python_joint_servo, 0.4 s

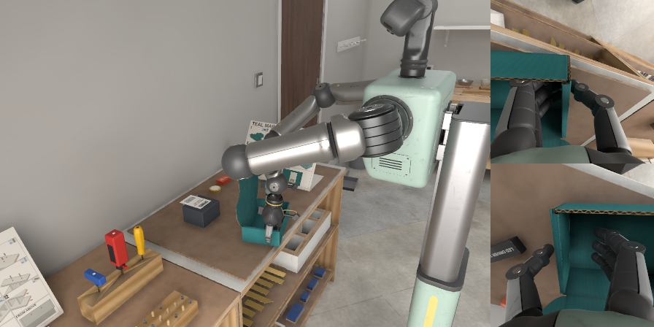R joints 83 11 -120 79 -62 -5 46, 535 -85 873, 4 -9 -99, -41 91 -10, 61, tips 0 -39 145, 23 41 148, 0 40 148, -23 40 147. L joints 73 23 -108 100 -72 -26 96, 442 111 863, 9 9 -99, -33 94 5, 4, tips 0 1 144, 23 -21 145, 0 -21 146, -23 -21 145. Torso joints 871. Base. Camera -132 1039 1654, 54 -74 -40, -82 -58 -3
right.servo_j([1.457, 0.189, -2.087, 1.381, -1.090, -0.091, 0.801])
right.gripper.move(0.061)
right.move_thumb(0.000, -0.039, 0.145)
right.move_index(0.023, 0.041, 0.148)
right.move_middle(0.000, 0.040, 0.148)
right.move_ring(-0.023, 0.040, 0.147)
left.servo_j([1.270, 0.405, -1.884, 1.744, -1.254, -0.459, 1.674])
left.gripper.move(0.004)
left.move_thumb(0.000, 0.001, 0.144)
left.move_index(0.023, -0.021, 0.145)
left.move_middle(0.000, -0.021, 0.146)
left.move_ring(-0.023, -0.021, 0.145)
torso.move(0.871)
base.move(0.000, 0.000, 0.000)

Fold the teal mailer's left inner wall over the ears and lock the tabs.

right.servo_j([1.526, 0.234, -1.974, 1.472, -1.130, -0.004, 0.846])
right.gripper.move(0.088)
right.move_thumb(0.000, -0.054, 0.145)
right.move_index(0.023, 0.052, 0.147)
right.move_middle(0.000, 0.052, 0.147)
right.move_ring(-0.023, 0.052, 0.147)
left.servo_j([1.267, 0.402, -1.888, 1.740, -1.255, -0.464, 1.675])
left.gripper.move(0.001)
left.move_thumb(0.000, -0.004, 0.142)
left.move_index(0.023, -0.019, 0.145)
left.move_middle(0.000, -0.018, 0.145)
left.move_ring(-0.023, -0.016, 0.144)
